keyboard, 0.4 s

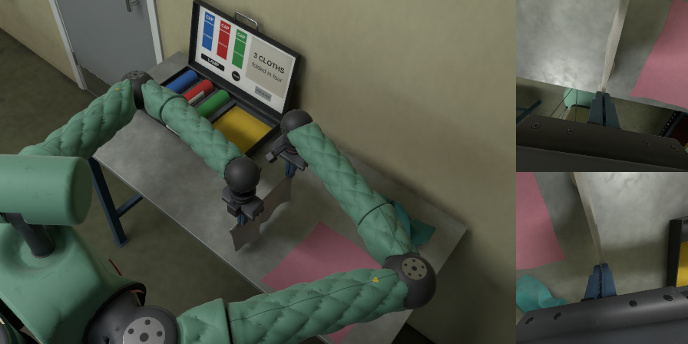R 137 1162 896, 0 100 0, -77 0 64, 2. L -4 1161 726, 1 100 0, 77 0 -64, 2. Base. Camera 1317, 3 79 61, 100 -3 0

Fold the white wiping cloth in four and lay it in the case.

R> a13 f25 w15 k1 l2 z3 L> a15 f25 w12 k2 l2 z3
